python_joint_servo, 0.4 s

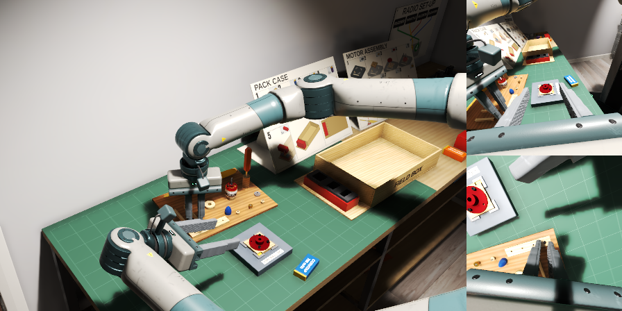R joints 75 18 -89 67 -101 82 -69, 719 -114 40, -1 0 -100, 89 46 -1, 15. L joints 49 10 -32 59 -80 104 -85, 610 -9 137, -49 -79 -37, -85 53 0, 70. Torso joints 748. Base. Camera 392 681 835, 23 -80 -56, -95 -31 5
right.servo_j([1.315, 0.321, -1.546, 1.164, -1.768, 1.424, -1.197])
right.gripper.move(0.015)
left.servo_j([0.862, 0.179, -0.553, 1.028, -1.397, 1.809, -1.481])
left.gripper.move(0.070)
torso.move(0.748)
base.move(0.000, 0.000, 0.000)

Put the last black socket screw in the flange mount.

right.servo_j([1.303, 0.314, -1.551, 1.145, -1.775, 1.408, -1.207])
